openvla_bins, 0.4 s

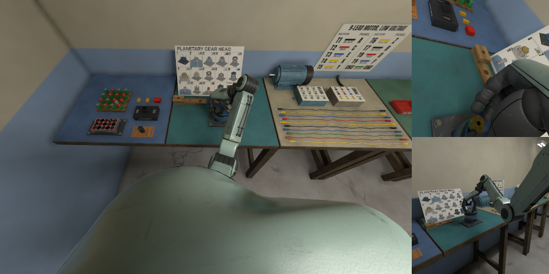R 64 -151 842, 1 51 86, -74 -58 35, 28, tips 19 33 149, 31 80 150, 8 79 150, -13 48 80. Base. Camera 1652, 0 -51 -86

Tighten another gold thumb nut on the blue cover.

128 128 128 127 97 77 30 128 134 128 128 122 128 128 122 128 128 128 128 128 128 128
